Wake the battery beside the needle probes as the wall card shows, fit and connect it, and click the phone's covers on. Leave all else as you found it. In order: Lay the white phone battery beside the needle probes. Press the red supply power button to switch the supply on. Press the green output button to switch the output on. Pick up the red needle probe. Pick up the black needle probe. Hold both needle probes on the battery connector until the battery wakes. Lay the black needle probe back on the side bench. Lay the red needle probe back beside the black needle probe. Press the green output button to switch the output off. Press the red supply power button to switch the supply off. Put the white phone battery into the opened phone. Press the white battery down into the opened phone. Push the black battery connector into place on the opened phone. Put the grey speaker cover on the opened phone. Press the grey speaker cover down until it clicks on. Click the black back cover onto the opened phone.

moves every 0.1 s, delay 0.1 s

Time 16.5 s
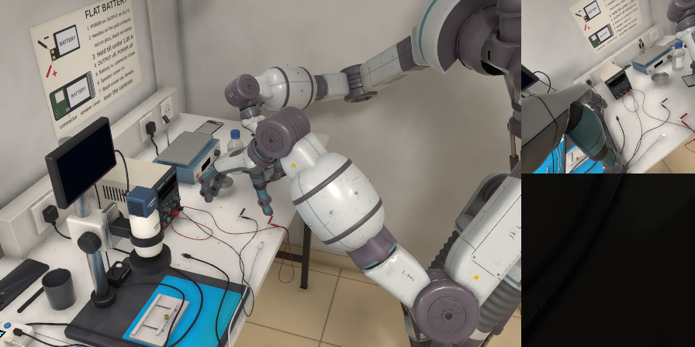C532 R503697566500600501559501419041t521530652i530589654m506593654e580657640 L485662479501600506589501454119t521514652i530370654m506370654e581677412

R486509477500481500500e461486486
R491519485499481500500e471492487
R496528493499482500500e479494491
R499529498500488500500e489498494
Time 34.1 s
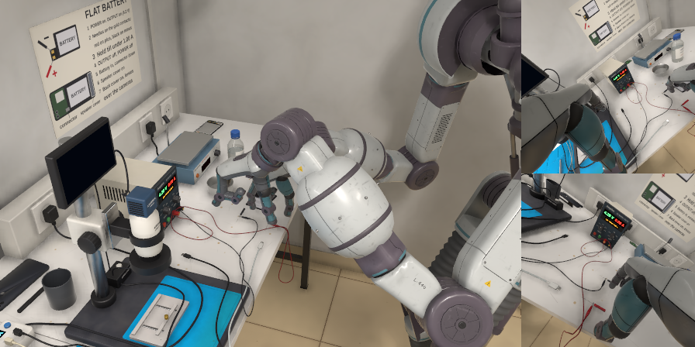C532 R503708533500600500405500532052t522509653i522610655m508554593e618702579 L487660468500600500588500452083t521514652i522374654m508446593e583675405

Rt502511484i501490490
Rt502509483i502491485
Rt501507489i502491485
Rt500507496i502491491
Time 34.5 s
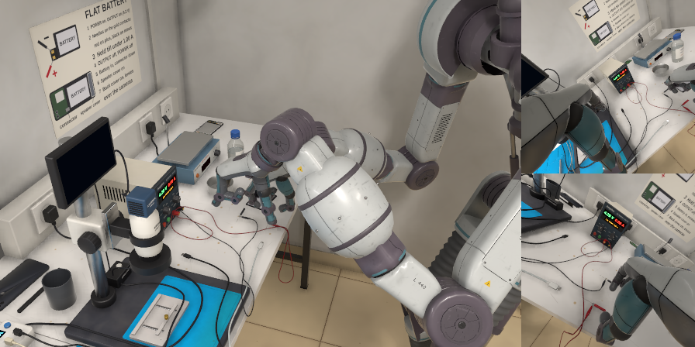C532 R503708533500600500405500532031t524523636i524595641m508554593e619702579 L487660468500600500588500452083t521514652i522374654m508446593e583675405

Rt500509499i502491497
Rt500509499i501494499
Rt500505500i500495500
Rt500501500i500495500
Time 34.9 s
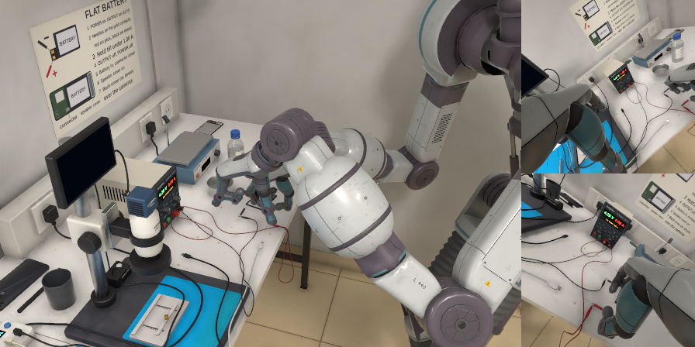C532 R503708533500600500405500532016t524533633i526585635m508554593e619702579 L487660468500600500588500452083t521514652i522374654m508446593e583675405

hold
Rt500501500
Rt500501500
Rt501503498i501495498m500500498
Rt500501500i500499500m500501500
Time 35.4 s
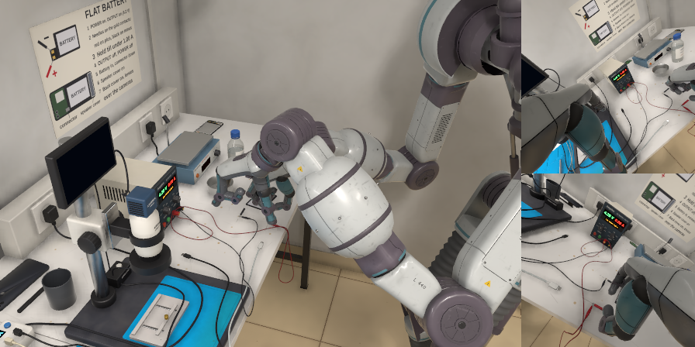C532 R503708533500600500405500532012t524535633i526581635m508554593e619702579 L487660468500600500588500452083t521514652i522374654m508446593e583675405

Ri500501500m500500501
Rm500500501
hold
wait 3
R500514500e504499504
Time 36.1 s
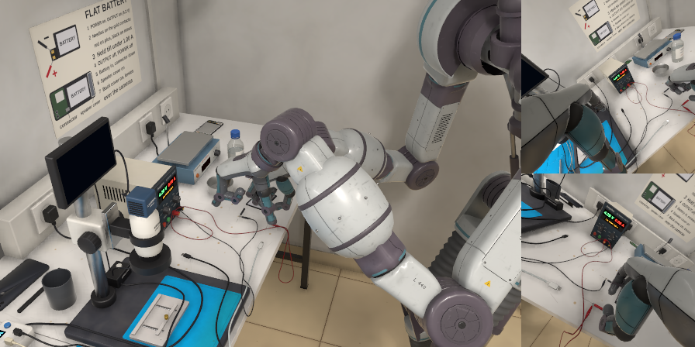C532 R503708533500600500405500532011t524536634i526580635m508554593e619702579 L487660468500600500588500452083t521514652i522374654m508446593e583675405

R500526501500501500500e510499505
R500526501e510499503
R499516501
R500512500500500500500
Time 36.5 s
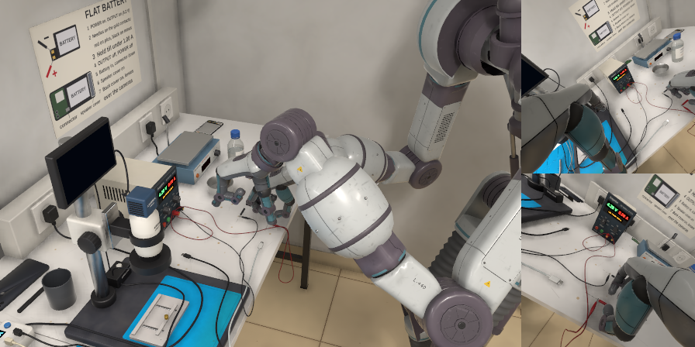C532 R503716533500600500406500533011t524536634i526580635m508554593e621702581 L487660468500600500588500452083t521514652i522374654m508446593e583675405

R501511500
R500506500
hold
hold
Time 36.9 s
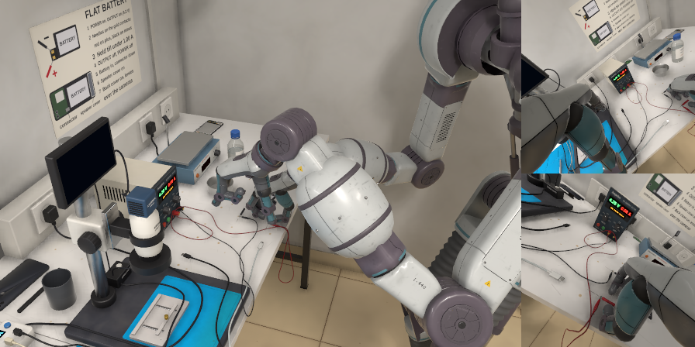C532 R503719534500600500406500533011t524536633i526580634m508554593e623702581 L487660468500600500588500452083t521514652i522374654m508446593e583675405

hold
Ri499501502
Rt500501500
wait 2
R501503500t500503500i500498501
Rt500504500i500496501
hold
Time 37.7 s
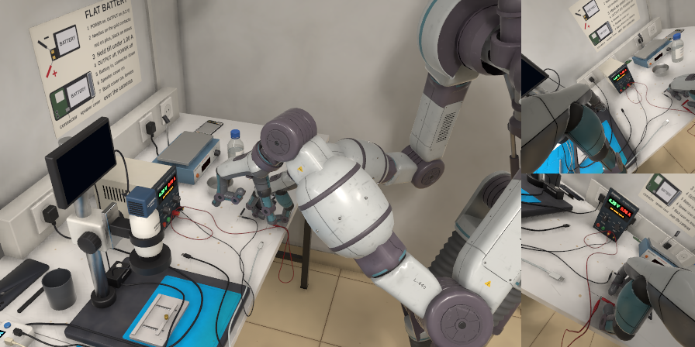C532 R503719534499600500406499533008t524538633i526579635m508554593e623702581 L487660468500600500588500452083t521514652i522374654m508446593e583675405

Rt500503500i500496501
Ri500496501
Rt500502500i500496501
Rt500503500i500496501
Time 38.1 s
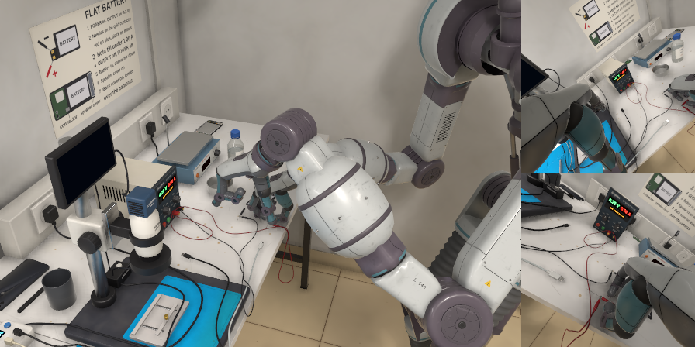C532 R503719534500600500406500533003t524541633i527574635m508554593e623702581 L487660468500600500588500452083t521514652i522374654m508446593e583675405

Rt500504500i500496501
Rt500504500i500496501
Rt500504500i500496501
Rt500504500i500496501
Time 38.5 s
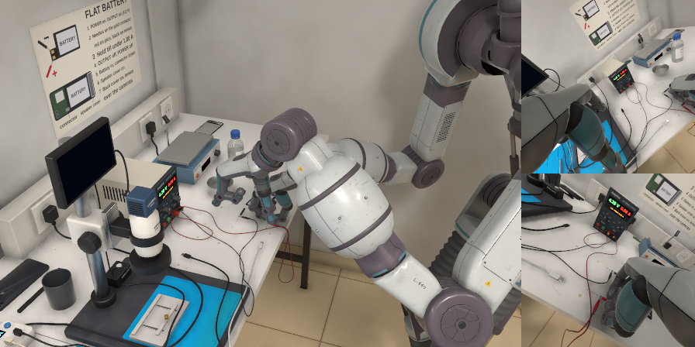C532 R503719534500600500406500533000t524545633i527568635m508554593e623702581 L487660468500600500588500452083t521514652i522374654m508446593e583675405

Rt500504500
Rt500501499i500499500
Rt501502497i501498498m500500496
Rt501502498
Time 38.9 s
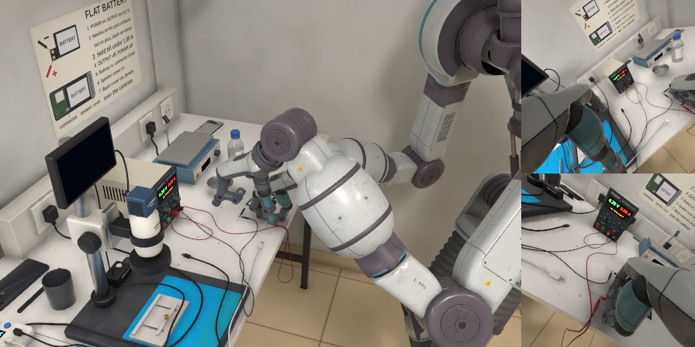C532 R503719534500600500406500533000t524547634i527567635m508554593e623702581 L487660468500600500588500452083t521514652i522374654m508446593e583675405

Rt500503499i500497499m500500496
Rm500500496
Rm500500496
R500501501m500500496
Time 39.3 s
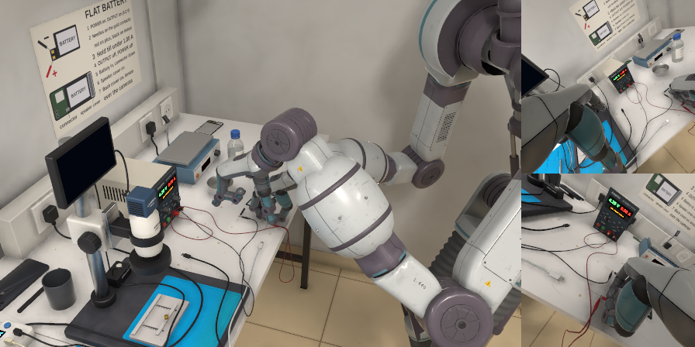C532 R503719534500600500406500533000t524547633i528567635m509555587e623702581 L487660468500600500588500452083t521514652i522374654m508446593e583675405

R501498502
R502495505m500500496
R503492508
R503488509
